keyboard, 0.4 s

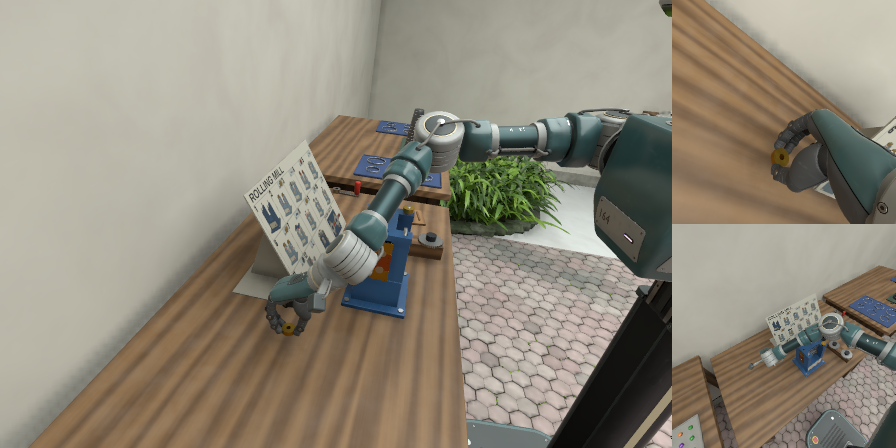R -53 551 546, 0 100 2, -94 -1 33, 19, tips 14 29 124, 24 62 125, 6 64 124, -10 41 57, -21 41 52. Base. Camera 1362, 4 49 87, 100 -8 0

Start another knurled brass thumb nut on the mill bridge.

> d17 r35 w9 q10 x15 little -1 2 -1
